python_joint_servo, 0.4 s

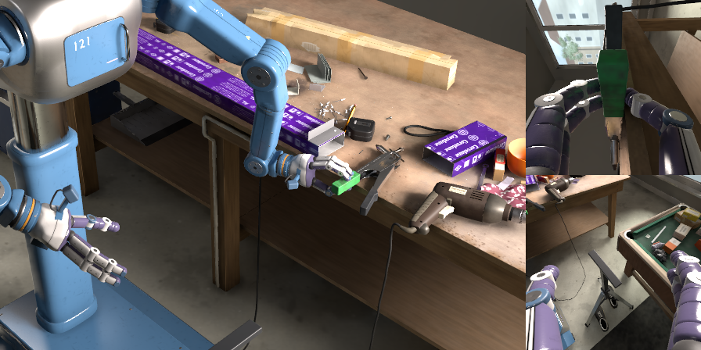R joints 148 54 102 29 -31 -29, 600 -303 310, 53 65 -55, 81 -58 8, 126, tips 0 -75 146, 12 74 147, -12 74 147. L joints 63 24 76 -2 102 7, 507 480 13, 94 34 0, -2 7 -100, 19, tips 0 19 145, 12 -18 146, -12 -17 146. Torso joints 828. Camera 1586 -979 1292, -56 60 -57, 72 69 1
right.servo_j([2.579, 0.941, 1.783, 0.504, -0.544, -0.514])
right.gripper.move(0.126)
right.move_thumb(0.000, -0.075, 0.146)
right.move_index(0.012, 0.074, 0.147)
right.move_middle(-0.012, 0.074, 0.147)
left.servo_j([1.104, 0.422, 1.324, -0.032, 1.779, 0.115])
left.gripper.move(0.019)
left.move_thumb(0.000, 0.019, 0.145)
left.move_index(0.012, -0.018, 0.146)
left.move_middle(-0.012, -0.017, 0.146)
torso.move(0.828)

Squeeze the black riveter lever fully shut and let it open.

right.servo_j([2.562, 0.862, 1.770, 0.553, -0.574, -0.488])
left.servo_j([1.198, 0.469, 1.448, -0.102, 1.767, 0.139])
left.gripper.move(0.005)
left.move_thumb(0.000, -0.008, 0.131)
left.move_index(0.012, 0.003, 0.137)
left.move_middle(-0.012, 0.002, 0.137)
